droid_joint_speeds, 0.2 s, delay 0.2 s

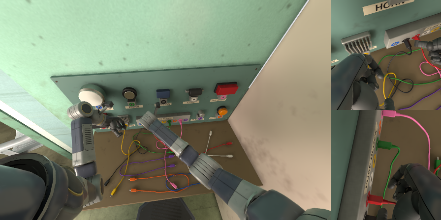R joints -33 42 -28 54 0 -84 158, 511 150 99, 39 54 -74, 4 -82 -57, 24, tips 17 20 106, 16 74 107, 7 44 74, -10 41 65, -22 40 58. L joints 57 22 -30 98 40 -110 15, 400 282 183, -33 -58 -74, -85 -15 50, 25, tips 16 -19 106, 17 -75 108, 6 -43 74, -10 -41 66, -22 -39 60. Torso joints 740. Base. Camera 111 14 757, 64 9 -76, 15 -99 0

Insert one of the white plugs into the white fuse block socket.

[0.37, -0.17, -0.10, 0.77, 0.00, -0.34, -0.14, 0.75, 0.000, 0.000, 0.000, 0.000, 0.000, 0.000, 0.000, 0.000, 0.000, 0.000, 0.000, 0.000, -0.002, -0.005, 0.004, 0.00, 0.00, 0.00, -0.01, 0.00, 0.01, -0.01, 0.74, 0.000, 0.000, 0.000, 0.000, 0.000, 0.000, 0.000, 0.000, 0.000, 0.000, 0.000, 0.000, 0.000, 0.000, 0.000, 0.002, 0.000, 0.000, 0.00]
